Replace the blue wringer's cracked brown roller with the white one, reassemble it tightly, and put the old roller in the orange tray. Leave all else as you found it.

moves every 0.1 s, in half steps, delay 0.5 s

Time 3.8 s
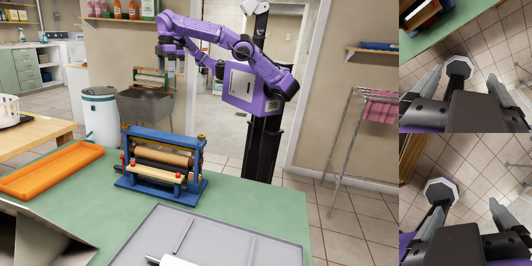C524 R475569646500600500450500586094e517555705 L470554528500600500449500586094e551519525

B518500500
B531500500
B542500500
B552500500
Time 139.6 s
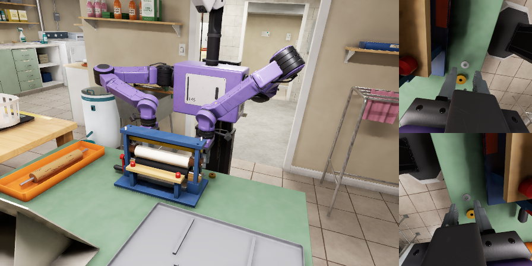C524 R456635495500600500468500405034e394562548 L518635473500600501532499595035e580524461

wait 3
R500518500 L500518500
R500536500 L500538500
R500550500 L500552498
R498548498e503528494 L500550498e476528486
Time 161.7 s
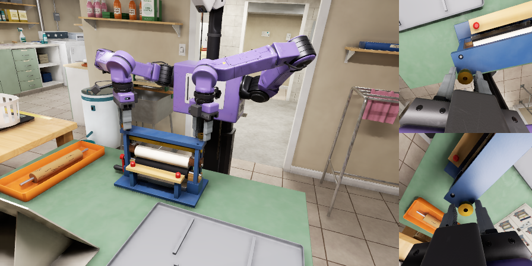C524 R442589458500600501562500421039e404542532 L513590444500600500421500561039e591516468

R500500500500374500500e500540490 L500500500500376500500e461462545
R500500500500376500500 L500498500500376500500
R500500500500376500500 L500498500500376500500e454470550
R500500500500390500500 L500500500498390500500
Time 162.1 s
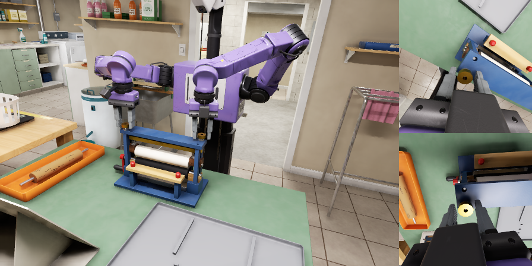C524 R442589458500600500599500490039e403549531 L513590445500600500401500486039e586508476

R500500500500464500500 L500500500498464500500
R502500500500548500481e499488504 L500500500500550500481e524510477
R502500500500608500500 L502500500500608500500
R502500498500624500500 L502502498502624500500e553534445
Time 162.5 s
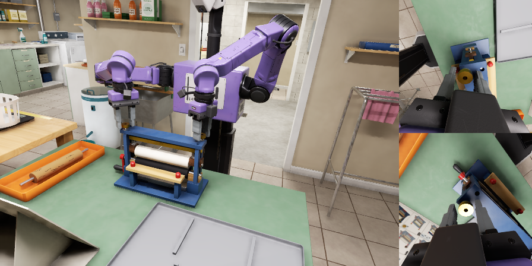C524 R442589458500600500576500565039e403556529 L513590444500600501442500419039e578501484

R502500498500626500500 L502502498502626500500
R500500498500626500500e501464508 L500502498502626500492e546542448
R500500498500626500500 L500502498500626500500
R500502498500626500500e503466509 L501502496500626500500e538546453
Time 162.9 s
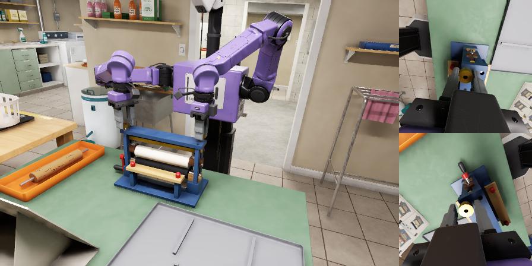C524 R442589458500600500568500573028e403558528 L512590445500600500451500413028e574498488

R500502498500626500500 L501502496502626500500
R500502498500626500500e505466507 L499502496502626500500e529550458
R500502498500626500500 L498502498500624500500
R500502498500624500500e507468507 L498502498500624500500e522550463
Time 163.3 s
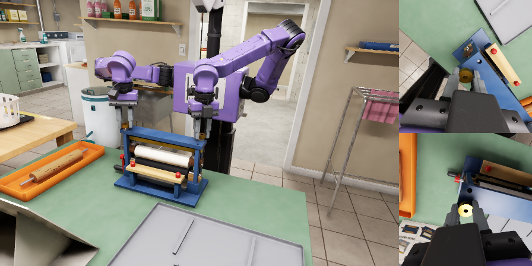C524 R442590458500600500600500501028e403551530 L513590445500600500403500475027e583505479

R500502500500624500500 L496502497500626500500
R498502500500626500500 L496502497500626500500
R498502500500626500500e511464508 L496502499500626500500e512546472
R498502500500626500500 L496502499500626500500
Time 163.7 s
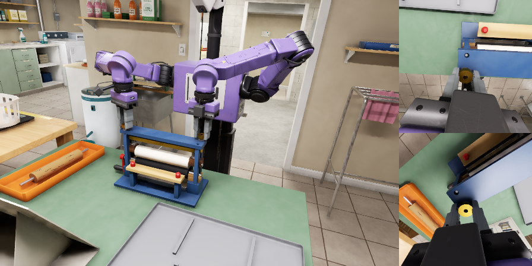C524 R442590458500600500570500428028e403544532 L513590445500600500415500553027e589513471

R498502500500626500500e513468506 L496502499500626500500e508548475
R498502500500626500500 L496502501500626500500
R498502500500626500500e515466506 L496502501500624500500e505546479
R500502502500624500500 L496502501500626500500
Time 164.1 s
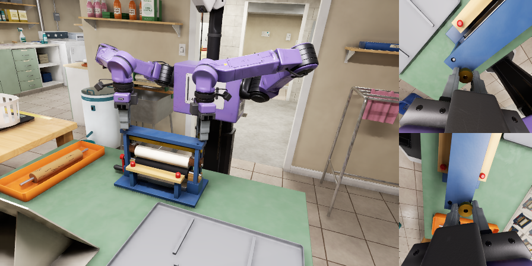C524 R443590458500600500496500400028e405537533 L513590445500600500479500598027e593521465

R500502502500624500500 L495502503502626500500e501546480
R500502502500626500500 L495502503500626500500
R500502502500626500500e528462504 L497502504500626500500e498544484
R500502502500626500500 L497502504500626500500
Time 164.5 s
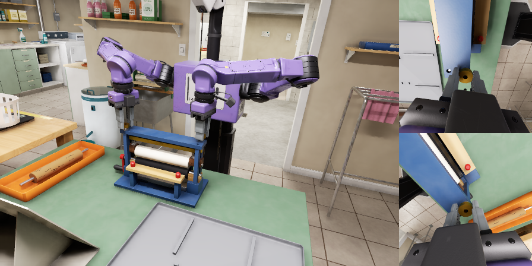C524 R442590458500600500425500434028e407531534 L513590444500600500556500583027e595530461

R500502502500624500500e532464503 L499502504500626500500e496546487
R500502502500624500500 L499502504500626500500
R500502502500626500500e538462502 L499502504500626498500
R500502502500618500500 L501502504500618498500
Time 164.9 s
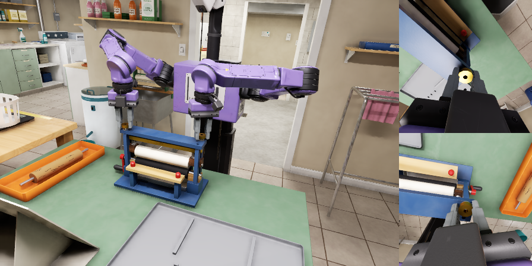C524 R442590458500600500400500508028e411523535 L513590444500600499599500516027e596538457

R500502502500580502500 L501502504500582500500
R500502502500538502500
L502502502
Le498510498
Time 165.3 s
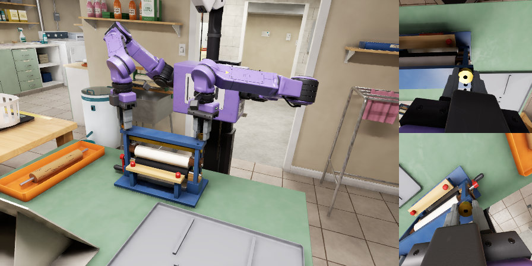C524 R442590458501600500437501577028e418516536 L512590444500600500580500440027e595545455

hold
hold
hold
R502500500500500500500 L502500500500500500500
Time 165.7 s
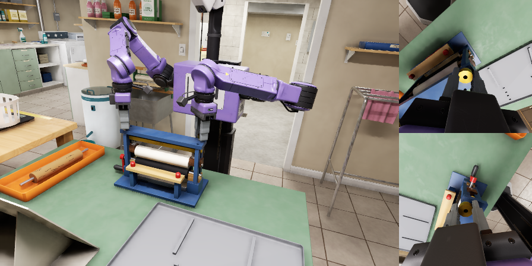C524 R442590458500600500478500598028e424510537 L512590444499600500545500411027e595550454

hold
hold
hold
R502500500500500500500 L502500500500500500500
hold
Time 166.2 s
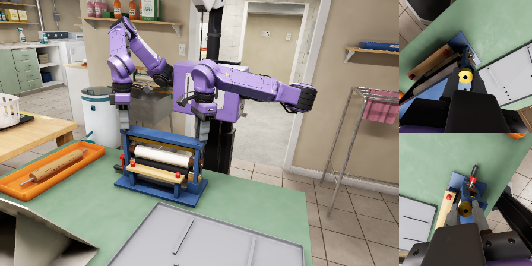C524 R442590458500600500479500598028e424510537 L512590444499600500545500411027e595551453

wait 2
R502500500500492500511 L502500500500492500512
R502500500500452500500 L502500500500454498500
R500502500500410500500e466530499 L502502502500410498500
R500502502500382500500 L499502504500382500500
R498502502500376500500e456544497 L497500504500374500500e504462511
R500500500500374500500 L500498502500374500500
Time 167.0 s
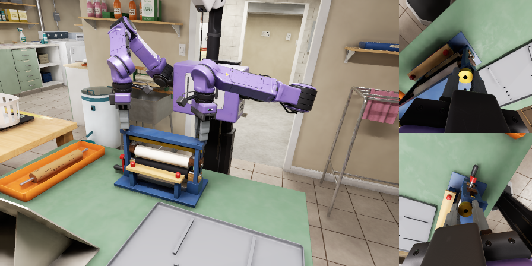C524 R442590458500600500479500598028e424510536 L512590444499600500544500410027e595551453

R500500498500374500500e462546494 L502500500500374500500
R500500500500374500500 L502500500500376500500e500460512
R500500500500376500500 L500500500500376500500
R500500500500376500500e477540492 L498498500500376500500e496460514
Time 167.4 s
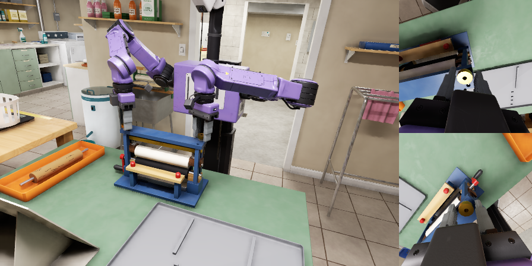C524 R443590458500600500438500578039e419514536 L513590444500600500579500439039e595546455

R500500500500376500500 L500498500500374500500
R500500500500374500500e481542493 L500500500500374500500e495460517
R500500500500374502500 L502500500500374500500
R500500500500374502500e483540491 L500500502500376500500e491460519
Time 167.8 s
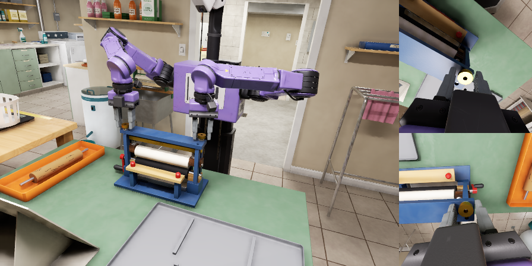C524 R442590458500600500400500509039e412522536 L513590444500600500599500515039e596539457

R500500500500376500500 L500498500500376500500
R500500500500376500500e485540492 L500500500500374500500e488460523
R502500500500374500500 L500498500500374500500
R502500500500374500500 L500498500500374500500e486458526
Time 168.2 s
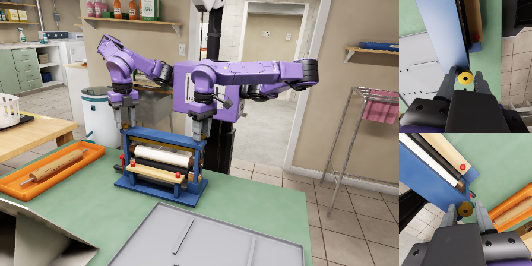C524 R442590458501600500418501442039e408529535 L513590444500600500565500576039e595531460

R500500500500374500500e491538493 L500498500500376500500
R500500500500376500500 L500500500500376500500
R500500500500376500500 L500500500500374500500
R500500500500376500500e495538493 L500498500500374500500e474454538
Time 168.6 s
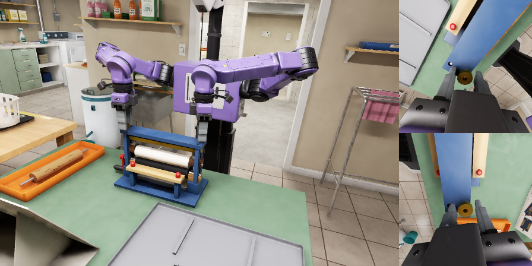C524 R442590458500600500495500400039e405536533 L513590444500600500480500598039e593523464

R500500502500374500500 L500498500500374502500
R500500500500374500500 L500500500500376502500e472460540
R500500500500374500500 L500500500500376500500
R502500500500374500500e500542490 L500500500500376500500e461462545
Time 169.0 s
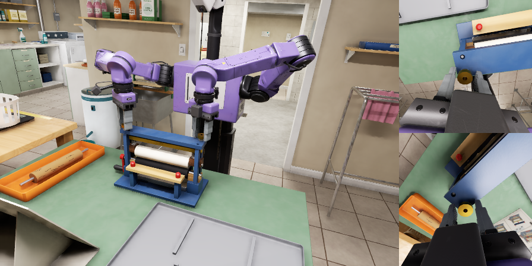C524 R442590458500600500562500421039e403543532 L513590444500600500421500562039e590515469

R500500500500374500500 L500498500500374500500
R500500500500376500500 L500498500500376500500e456468548
R500500500500390500500 L500498500500390500500
R500502500500464500500 L500500500500464500500
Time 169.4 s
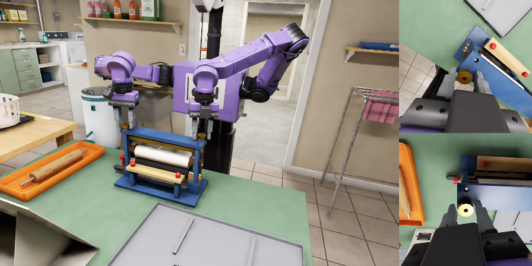C524 R442590458500600500600500500039e403550531 L512590444500600500403500476039e585506477

R500502500500550500480e499488504 L502500500500550500480e521512479
R500500500500608500500 L502502500500608500500
R500500498500624500500 L502502498500624500500e551536447
R500500498500628500500 L502502498500628500500
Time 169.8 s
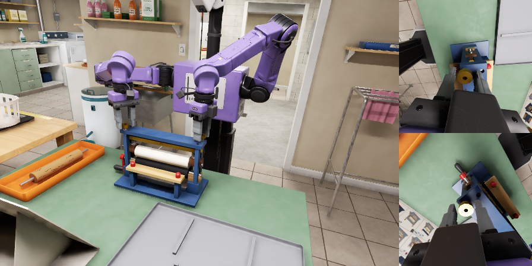C524 R442590458500600500576500565039e403557529 L512590444500600500442500418039e576499486

R500500500500628500500e501464508 L500502498500628500500e546544448
R500500500500626500500 L500502498500628500500
R500500500500624500500 L501502496500626500500e537546455
R500500500500626500500 L501502496500626500500
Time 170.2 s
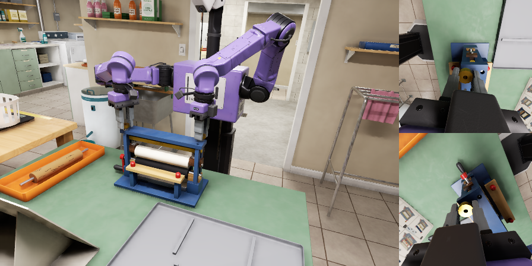C524 R442590458500600500575500566028e403556529 L512590445500600500443500418027e577500485

R500500498500626500500e505466505 L499502496500626500500e528548460
R500500498500626500500 L498502498500626500500
R500500500500624500500 L498502498500626500500e522550465
R500500500500626500500 L496502497500626500500
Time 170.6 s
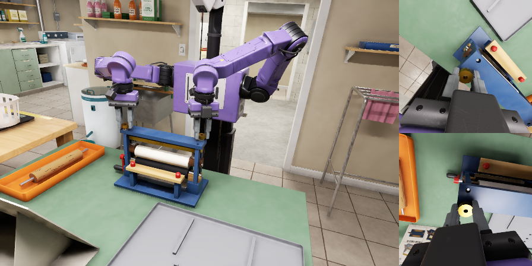C524 R442590458500600500600500491028e402549531 L513590445500600500401500485027e585507476

R500500500500626500500e509466505 L496502497500626500500e515550470
R500500500500626500500 L496502499500626500500
R500500500500624500500 L496502499500626500500e510548473
R500500500500624500500 L496502499500626500500
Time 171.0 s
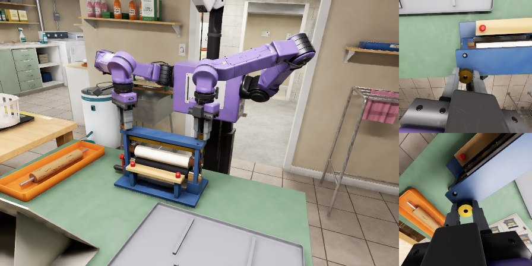C524 R442590458500600500562500422028e403543532 L513590445500600500421500561027e591516469

R500500500500626500500e515464506 L496502501500626500500
R500500500500626500500 L496502501500626500500
R500500500500626500500 L496502501500626500500e503546480
R500500502498626500500e521462507 L495502503502626500500
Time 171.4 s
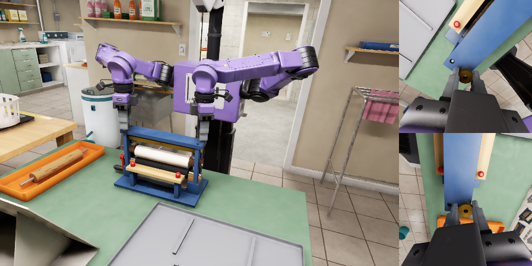C524 R442590458500600500486500401028e405536533 L513590444500600500489500599027e594524463

R500500502498626500500 L495502503502628500500
R500500502500626500500e527462506 L497502504502628500500
R500500502500624500500 L497502504500626500500
R500500502500624500500e534460503 L499502504500626500500e498546486
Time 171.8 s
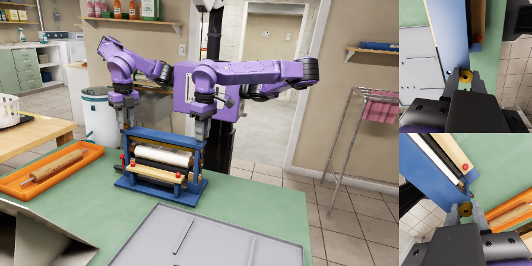C524 R442590458500600500419500441028e408529534 L513590444500600500564500577027e595532459

R500500502500624500500 L499502504500626500500
R500502502500626500500e538460500 L499502504500626500500
R500502502500618500500 L501502504500620498500e493540491
R500500502500582500500 L501502504500582498500
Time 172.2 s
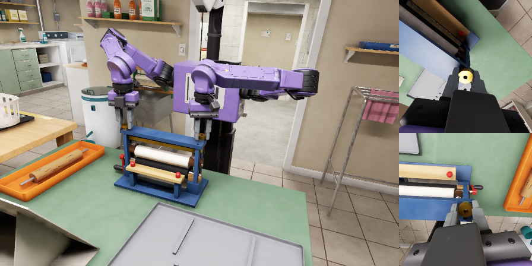C524 R442590458500600500402500518028e413521536 L513590444500600499600500506027e596540456

L502502502500540498500
hold
hold
hold
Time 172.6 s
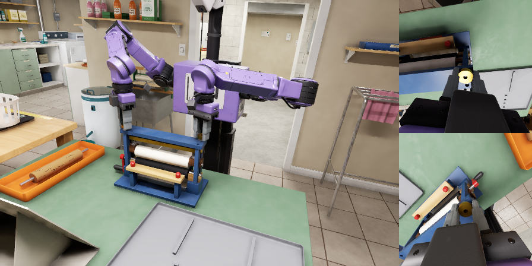C524 R442590458500600500445500583028e420513536 L512590444499600499574500433027e595548454

L500500500500500500500
hold
hold
hold
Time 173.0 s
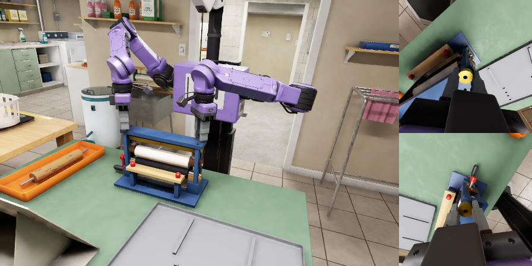C524 R442590458501600500478501598028e423510537 L512590444499600500545500411027e595551453

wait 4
R500500500500454502511 L502500502500454500512
R500500500500410502500e468530497 L502502502500410500500
R500500500500378500500 L502502502500380498500
R500500502500374500500 L502502502500374498500e503464509
R500500500500374500500e460542496 L502500502500372500500
R502500500500376500500 L500500502500374500500
R500500500502376500500e469544493 L500500500500374500500
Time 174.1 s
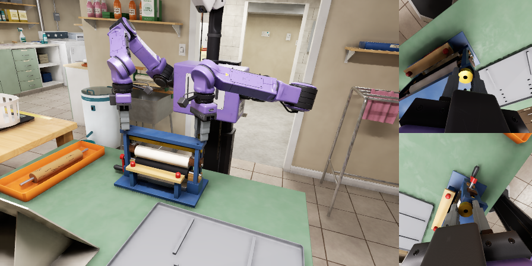C524 R442590458500600500464500593039e423511536 L512590444499600500558500418027e595550454

R500500500502374500500 L500498500500376500500
R498500500500374500500e475544494 L500498500500376500500
R500500500500374500500 L500498500500376500500
R502500500500376500500e479542495 L500500500500374500500e495462517
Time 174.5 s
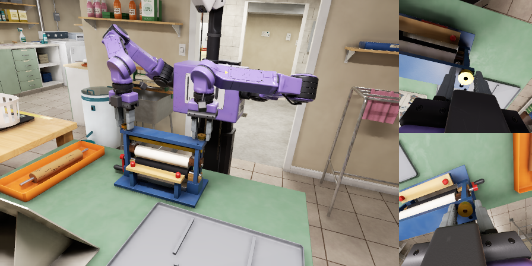C524 R442590458500600500412500547039e415518536 L512591444500600500597500475039e595543455

R502500500500376500500 L500498500500374500500
R500500500500376500500 L500500500500374500500e493460519
R500500500500374500500 L500498500500374500500
R500500500500374500500e485540492 L500500502500374500500e490458523
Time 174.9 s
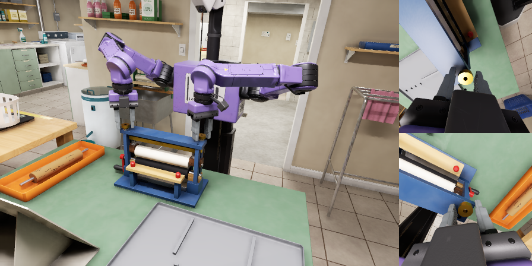C524 R442590458500600500409500460039e410526535 L512591444500600500579500561039e595535458

R502500500500374500500 L500500500500376500500
R500500500500374500500 L502500500500376500500e486458526
R500500500500374500500 L500498500500376500500
R500500500500376500500e491540493 L500498502500374500500e479456531
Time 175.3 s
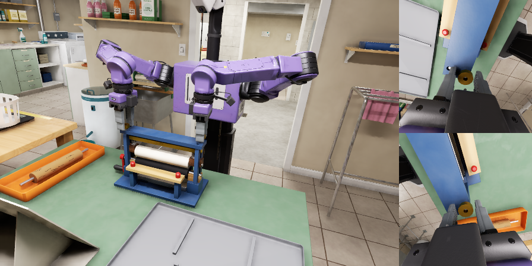C524 R442590458500600500466500406039e406533534 L512591444500600500510500599039e594527462

R500500500500376500500 L500498500500374500500
R500502500500376500500 L500500500500374500500e474458537
R500500500500374500500 L500500500500376500500
R500500500500374500500e497540491 L500500500500376500500e467460542
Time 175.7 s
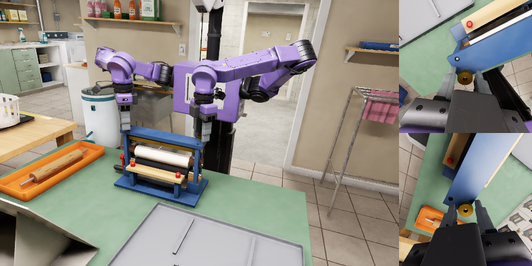C524 R442590458500600500545500411039e404540533 L513591444500600500435500576039e592519466

R500500500500374500500 L500498500500376500500
R500500500500374500500 L500498500500374500500e461462545
R502500500500376500500 L500498500500374500500
R502500500500376500500e503542490 L500500500500376500500e456468548
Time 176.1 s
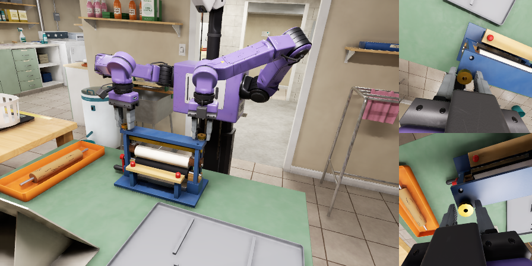C524 R442590458500600500595500470039e403547531 L512591444500600500400500506039e587510473

R502500500500390500500 L500500500500390500500
R500500500500464500500 L500500500500464500500
R500500500500550500481 L500500500498550500480e523512481
R500500500500608500500 L502500500500608500500
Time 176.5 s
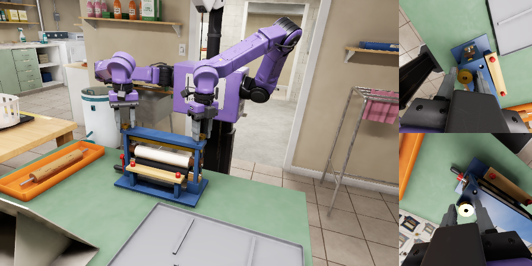C524 R442590458500600500587500549039e403554530 L512591445500600500427500432039e580503481

R500500500500624500500e496464512 L504500499500624500500
R500500500500626500500 L502500498500626500500
R500500500500626500500e501466508 L503500496500628500500e544542448
R500500500500626500500 L501500496500628500500
